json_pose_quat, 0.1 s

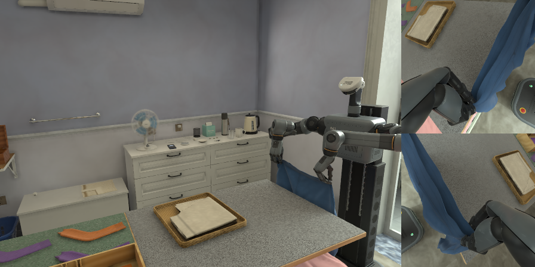R 390 -230 996, -42 -14 -90, 84 30 -44, 0, tips 16 37 124, 24 50 125, 6 49 125, -13 47 121. L 419 100 995, -39 22 -90, -77 45 44, 0, tips 16 -34 122, 24 -47 124, 6 -46 124, -13 -48 121. Base. Camera 1615 845 1541, -51 -83 -22, -85 53 -3
{"right": {"position": [0.390, -0.230, 0.996], "rotation": [0.134, -0.561, -0.796, 0.185], "gripper": 0.000, "thumb": [0.016, 0.037, 0.124], "index": [0.024, 0.050, 0.125], "middle": [0.006, 0.049, 0.125], "ring": [-0.013, 0.047, 0.121]}, "left": {"position": [0.419, 0.100, 0.995], "rotation": [0.116, 0.485, -0.844, -0.196], "gripper": 0.000, "thumb": [0.016, -0.034, 0.122], "index": [0.024, -0.047, 0.124], "middle": [0.006, -0.046, 0.124], "ring": [-0.013, -0.048, 0.121]}, "base": [0.000, 0.000, 0.000]}

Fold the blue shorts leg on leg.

{"right": {"position": [0.402, -0.231, 0.969], "rotation": [0.128, -0.573, -0.790, 0.175], "thumb": [0.022, 0.073, 0.106], "index": [0.022, 0.028, 0.114], "middle": [0.006, 0.037, 0.119], "ring": [-0.012, 0.047, 0.120]}, "left": {"position": [0.430, 0.099, 0.969], "rotation": [0.114, 0.497, -0.840, -0.187], "thumb": [0.020, -0.064, 0.109], "index": [0.022, -0.028, 0.115], "middle": [0.006, -0.037, 0.118], "ring": [-0.012, -0.048, 0.121]}}
